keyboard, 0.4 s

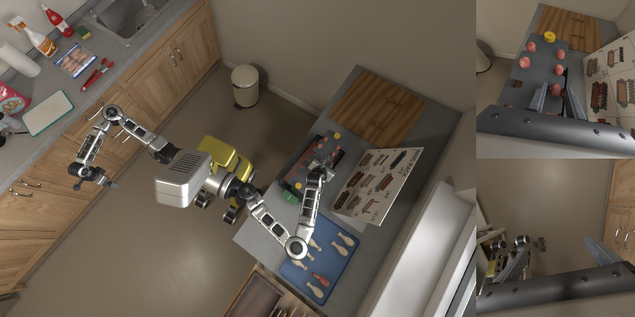R -781 1103 276, 0 100 0, -88 0 48, 110. L 340 1114 350, 49 64 59, 76 1 -64, 34. Base. Camera 1281, -9 94 32, 100 9 0

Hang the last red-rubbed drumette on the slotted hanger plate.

L> a2 r26 s13 k3 q1 l2
